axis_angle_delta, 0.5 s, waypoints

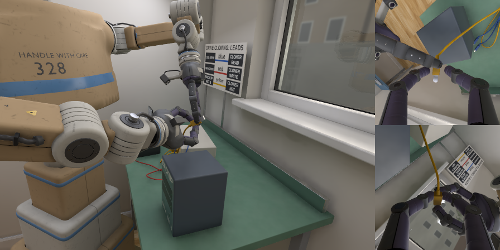R 457 51 268, 11 98 -17, -64 20 74, 9, tips 0 -12 145, 0 13 146. L 464 66 280, 33 -35 -88, -22 87 -43, 25, tips 0 21 146, 0 -21 147. Base. Camera 652 -433 446, -37 87 -33, 91 41 4

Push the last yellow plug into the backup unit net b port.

right position: -0.2 -0.1 -0.2; rotation: -0.99 0.05 0.16 0.6; gripper: 0.0; thumb: 0.0 2.5 -1.4; index: 0.0 -3.5 -2.1
left position: -1.3 1.4 3.6; gripper: 2.5; thumb: 0.0 0.1 0.0; index: 0.0 0.0 0.0
base: 0.0 0.0 0.0
